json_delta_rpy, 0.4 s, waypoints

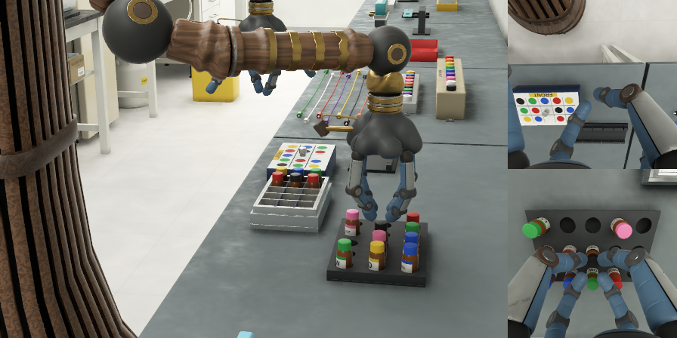R 690 -276 91, 0 0 -100, 75 67 0, 29, tips 0 -24 179, 25 0 179, 0 24 179, -24 0 179. L 398 320 173, 1 0 -100, -65 76 0, 12, tips 0 16 179, 146 0 158, 0 -16 179, -146 0 158. Camera 676 -1697 625, -14 94 -31, 99 14 -2

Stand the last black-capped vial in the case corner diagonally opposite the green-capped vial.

{"right": {"position": {"x": -1.2, "y": 0.5, "z": -23.1}, "rotation": {"roll": -0.1, "pitch": -0.1, "yaw": -2.1}, "thumb": {"thumb_x": 0.0, "thumb_y": -0.1, "thumb_z": 0.0}, "index": {"index_x": 0.2, "index_y": 0.0, "index_z": 0.0}, "middle": {"middle_x": 0.0, "middle_y": -0.1, "middle_z": 0.0}, "ring": {"ring_x": 0.3, "ring_y": 0.0, "ring_z": 0.4}}, "left": {"position": {"x": -0.1, "y": 0.0, "z": 0.0}, "thumb": {"thumb_x": 0.0, "thumb_y": 0.0, "thumb_z": -0.4}, "index": {"index_x": -0.1, "index_y": 0.0, "index_z": 0.1}, "middle": {"middle_x": 0.0, "middle_y": -0.5, "middle_z": -0.1}, "ring": {"ring_x": 0.2, "ring_y": 0.0, "ring_z": 0.3}}}
